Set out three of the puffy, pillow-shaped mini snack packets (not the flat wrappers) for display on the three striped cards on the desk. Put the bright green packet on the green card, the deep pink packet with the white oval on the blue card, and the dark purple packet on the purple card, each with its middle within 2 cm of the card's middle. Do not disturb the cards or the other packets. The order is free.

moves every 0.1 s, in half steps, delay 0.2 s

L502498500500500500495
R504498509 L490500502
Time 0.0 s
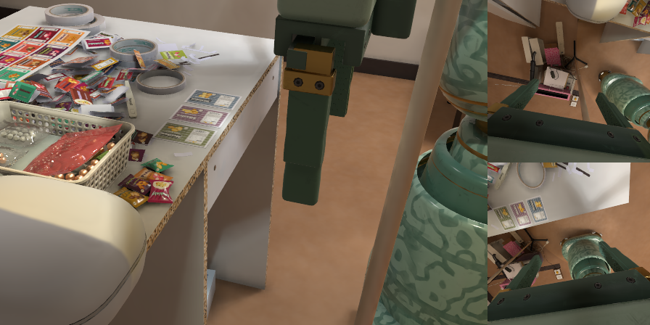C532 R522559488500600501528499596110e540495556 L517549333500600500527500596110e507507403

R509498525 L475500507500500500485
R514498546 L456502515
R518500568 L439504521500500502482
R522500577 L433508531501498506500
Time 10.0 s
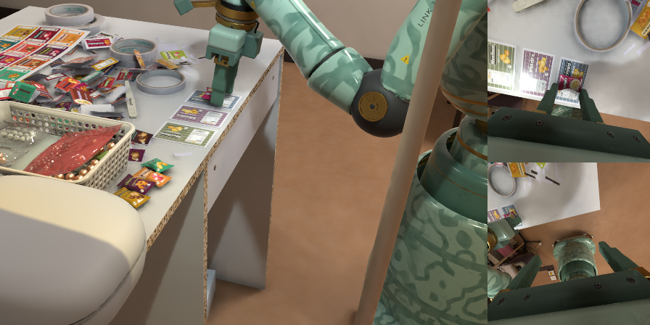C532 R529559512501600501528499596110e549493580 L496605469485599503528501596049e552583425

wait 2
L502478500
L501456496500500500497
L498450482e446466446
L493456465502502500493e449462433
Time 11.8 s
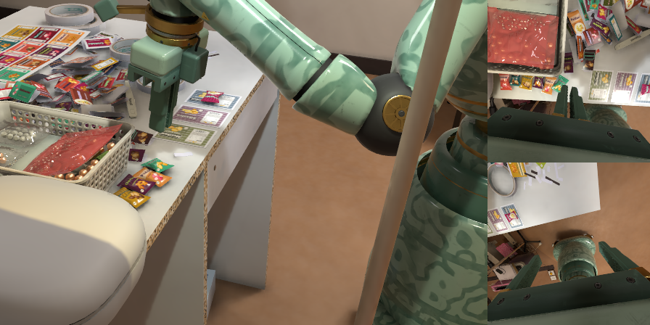C532 R529559511501600501528499596110e549494580 L476592417484598507543500590000e546572394

L481520459e493508526
L488526482498502500500e497516535
L493520497e500512527
L498510500
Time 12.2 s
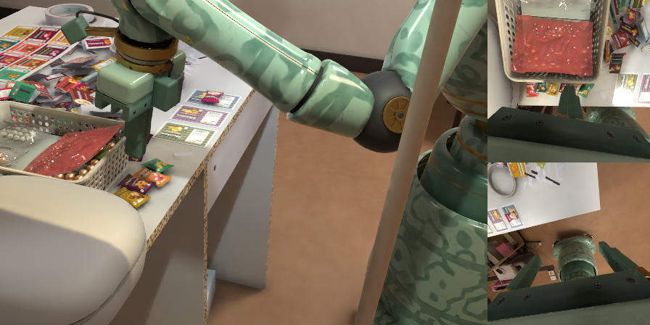C532 R529559511501600501528499596110e549493580 L470595404484598508545500589000e544572396

L500502500
hold
hold
hold
L497512503500496500500
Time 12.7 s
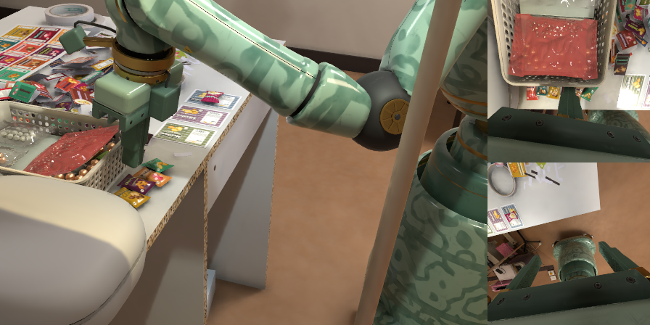C532 R529559512501600501528499596110e549493580 L470597404484598508546501589000e544574399

L493526504498492502500
L493530504498494502500
L495526503
L496514501
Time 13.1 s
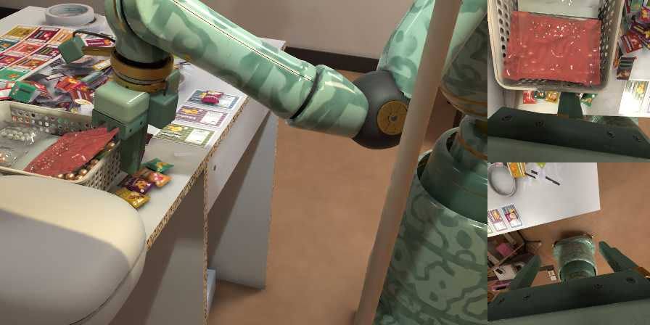C532 R529559512501600501528499596110e549493580 L468602405483598507542501591000e545576404

L502504500e500504510
L513504493e508508510
L524504489
L532506485
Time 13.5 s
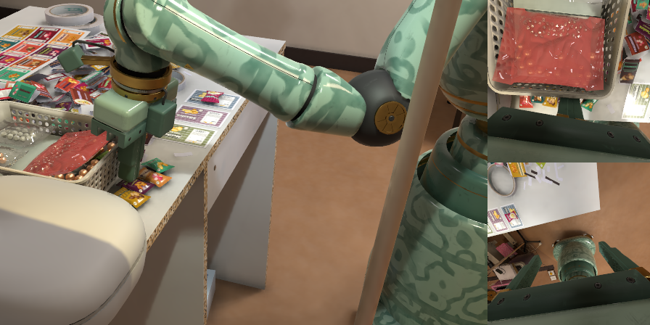C532 R529559512501600501529499596110e549493580 L468603405482598507542502591000e544577406

L534506485
L530506486
L526504488
L517494492
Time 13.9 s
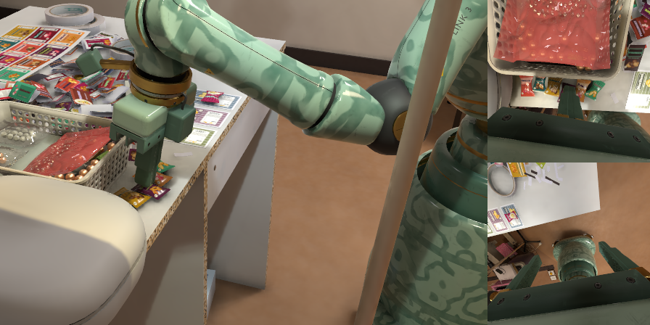C532 R529559512501600500528499596110e549493580 L474603402482598507542502591000e549579405

L509484496500500498515
L511482496499500496500
L517486492499500496533
L521492492499500496500
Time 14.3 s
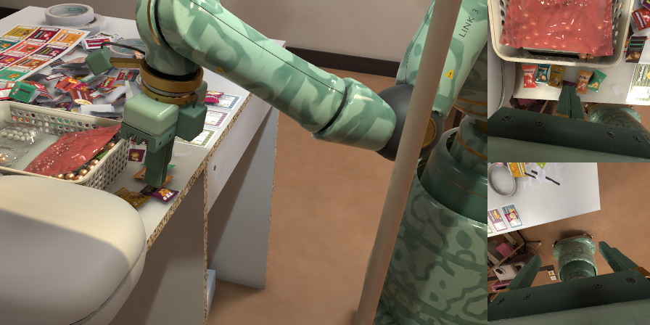C532 R529559511501600501528499596110e549493580 L477601400483598506542502591014e552579402

L521498492499500496500
L515500495
L508500498500500498500
hold
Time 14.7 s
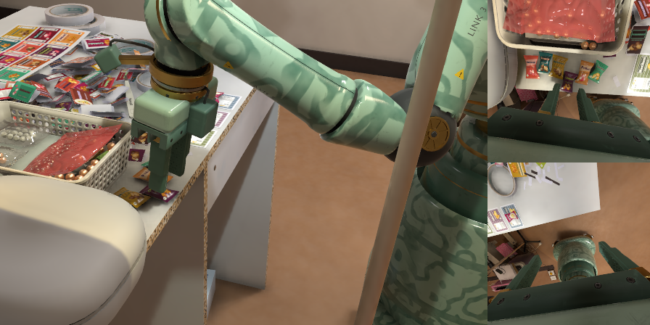C532 R529559512501600501528499596110e549493580 L481600399485599505542501591033e554578398

hold
hold
L500510498500502500500
L497522497500506500500
L496528499500506500500e503508514
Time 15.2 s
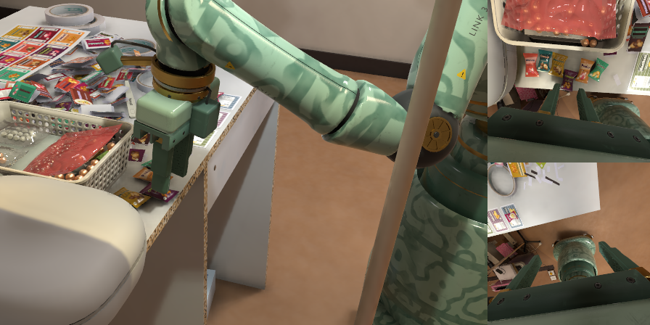C532 R529559512501600501529499596110e549493580 L482600399486599505542501591033e555578397

L496524501
L500514502
hold
L502502500500500500496
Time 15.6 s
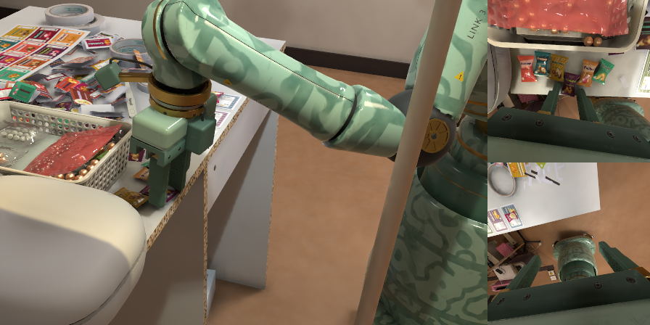C532 R529559511501600501528499596110e549493580 L481605398486599506545501589033e555579400

hold
L500502498500500500496
hold
L500502498500500500496
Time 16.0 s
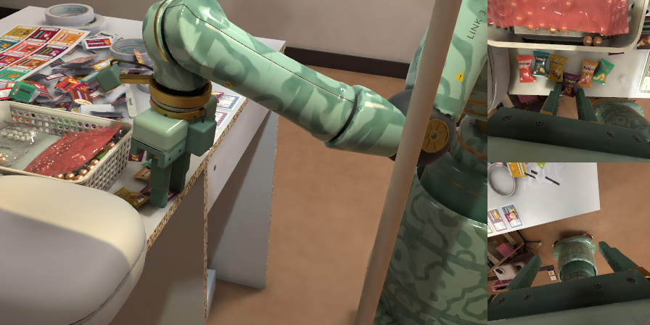C532 R529559512501600501529499596110e549493580 L481605398486599506545501589029e555580400

hold
L500502500498500500496
hold
L500494498
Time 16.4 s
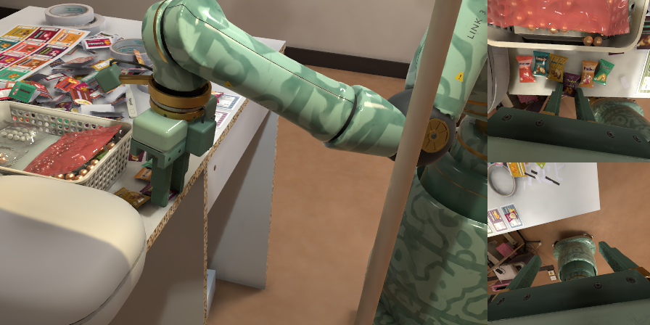C532 R529559512501600501528499596110e549493580 L481605398486599506545501589025e555579400

L502476498
L502464500
L504464499
L502472500
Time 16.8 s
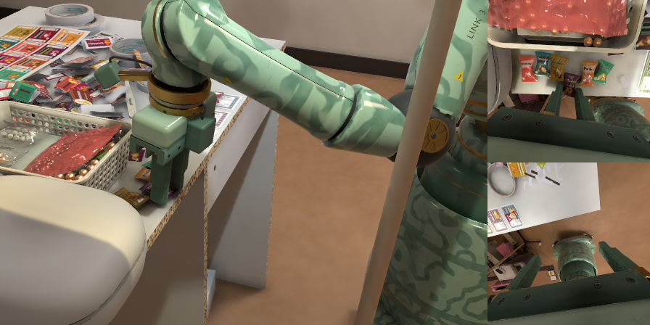C532 R529559511501600501528499596110e549493580 L481602398486599505545502589024e554578397

hold
L502496500
hold
hold
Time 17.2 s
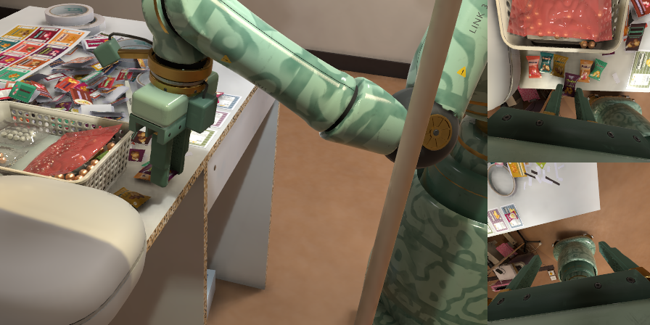C532 R529559512501600501528499596110e549493580 L481598398486599505545502589024e554576394

L504496520
L506492540
L508494549500498500500
L510496557502496500500
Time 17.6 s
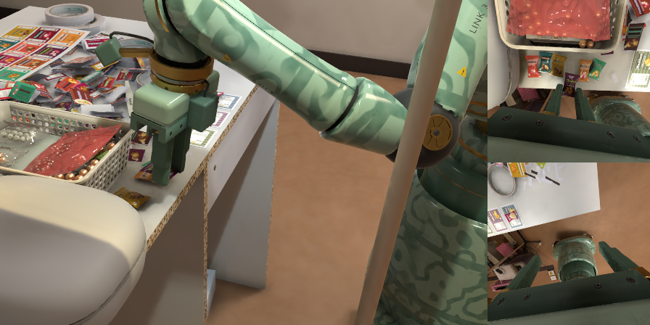C532 R529559511501600501528499596110e549493580 L482597400486599505545501589024e554576395

L511498573502492500500e497506517
L514498587500490500500
L516498593500492500500
L514498595502492500500
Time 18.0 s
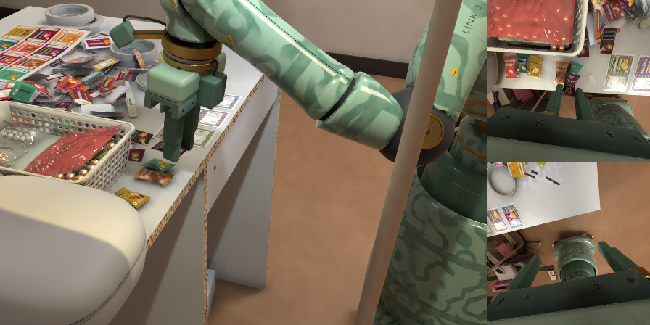C532 R529559511501600501528499596110e549493580 L484597413486599505542501591024e553578398

L514498597502490500500
L516498597500490502500e481502528
L517498588500492502500e480498523
L515502579502492500500e483498526
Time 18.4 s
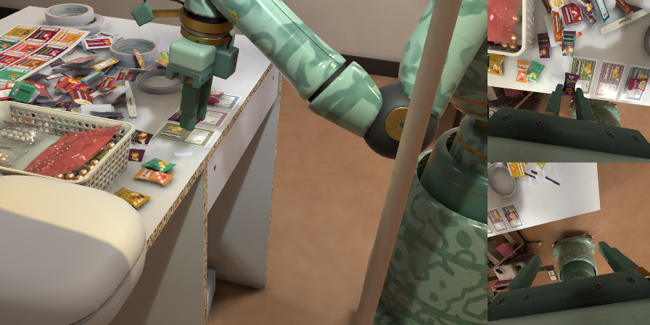C532 R529559511501600501528499596110e549493580 L487597434486599504535501594024e551579405

L510516559502494500500e500508537
L507528542502496500500e518518545
L505532522e529522543
L502530508e529518533
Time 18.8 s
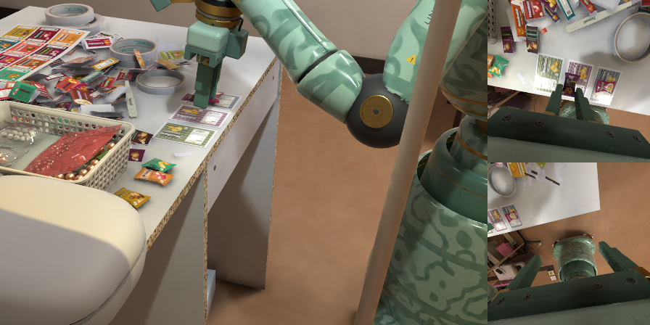C532 R529559512501600501528499596110e549493580 L490598451485599503529502596024e548580411

L502520502
hold
hold
hold
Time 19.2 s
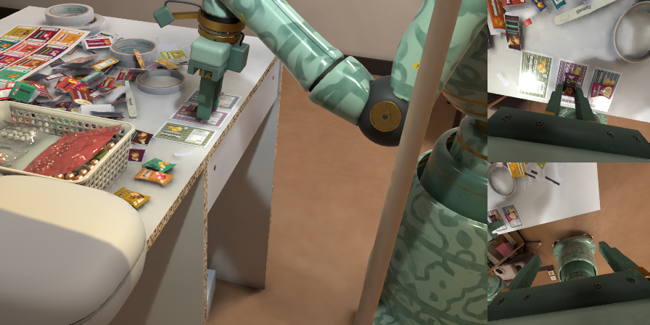C532 R529559512501600501528499596110e549493580 L490605454486599503528501596024e553583419

L500498500500500500513
hold
hold
hold
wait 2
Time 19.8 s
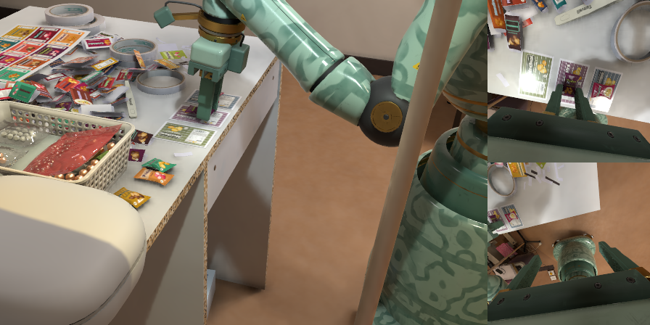C532 R529559512501600501528499596110e549493580 L490605454486599503528501596024e553583419

hold
hold
L502480500
L503460495500502500497
L499452484500506500500
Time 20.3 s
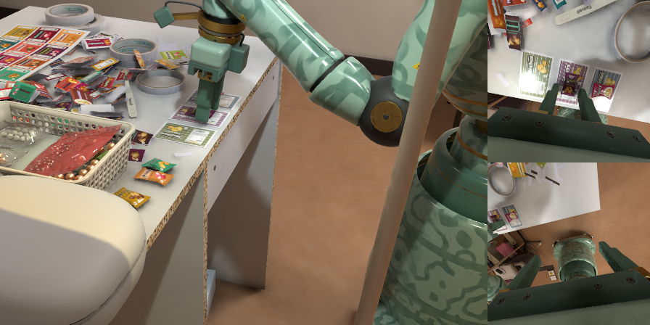C532 R529559512501600501528499596110e549493580 L491604454486599503528501596037e553583419

L492454471500510500492e460466439
L481468451502518500500e478472443
L474484434502526502491e499486457
L469492423500530502500e506490462
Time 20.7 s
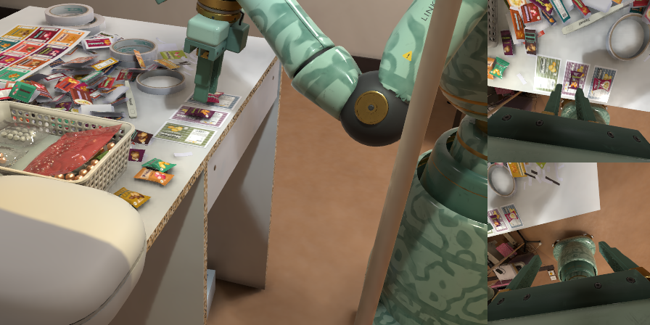C532 R529559512501600501528499596110e549493580 L489594450485599504534501594026e545578408

L464494416500532502492e502488463
L463494414500534502500e500484463
L466494415500534502492
L468496425500528502500e498488482
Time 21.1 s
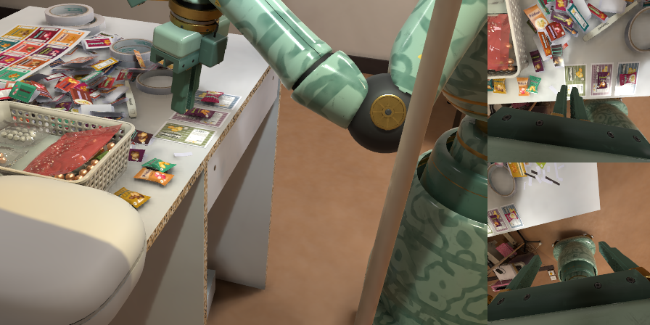C532 R529559512501600500528499596110e549493580 L482593432486599509555501583008e545575399

L473504442500522502500e498498500
L483518467500514502500e502510518
L491526488498506500500e504518530
L495520497498502500500
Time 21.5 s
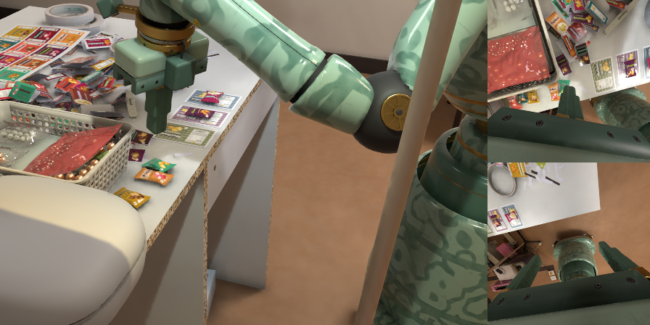C532 R529559511501600501528499596110e549493580 L475593417487598513571501570000e545572395

L498508500
hold
L502500500
hold
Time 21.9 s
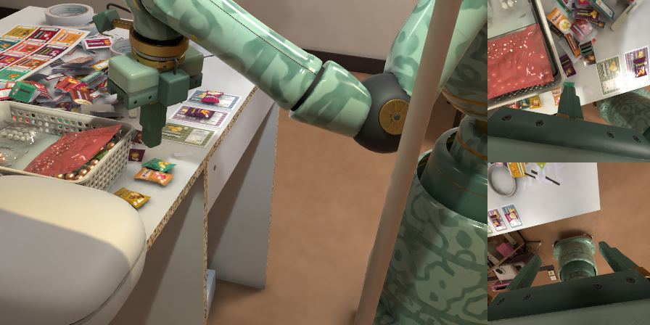C532 R529559511501600501528499596110e549493580 L474597416487598512572501569000e546575400

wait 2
L500508500500486500500
L498518498498472500500
L498526500498474500500
L498528502500482500500
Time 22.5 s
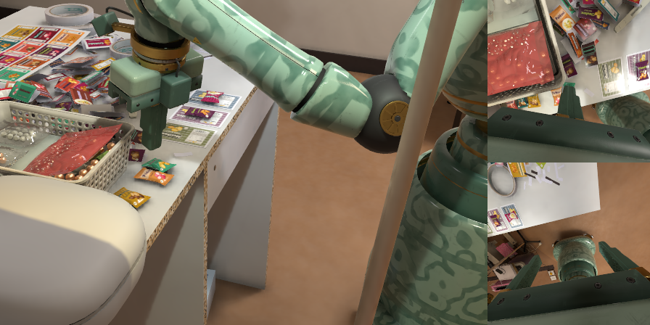C532 R529559511501600501528499596110e549493580 L474598416486598511567501574000e546575401

L501520504
L504508507
L511504512
L519504514500500500500
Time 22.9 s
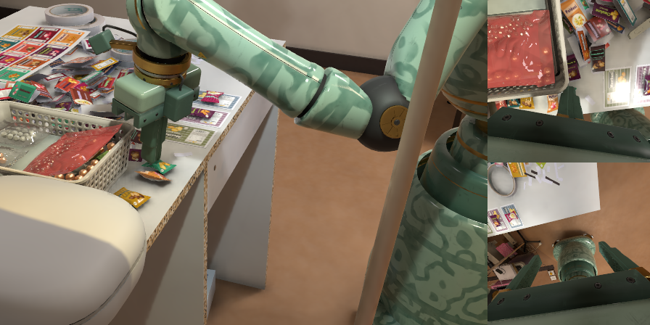C532 R529559512501600501528499596110e549493580 L474603417485598509558501581000e548579407

L527504511
L529504504
L529504500
L527502500
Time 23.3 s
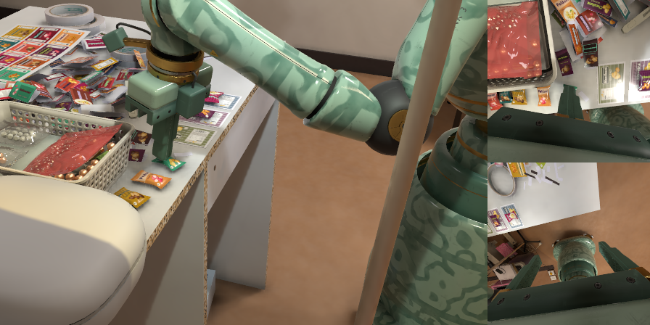C532 R529559512501600501529499596110e549493580 L478603419484598509558502581000e551580407

L518492500e510498481
L508484500500500498516e499492476
L505482497
L509486494500500498521
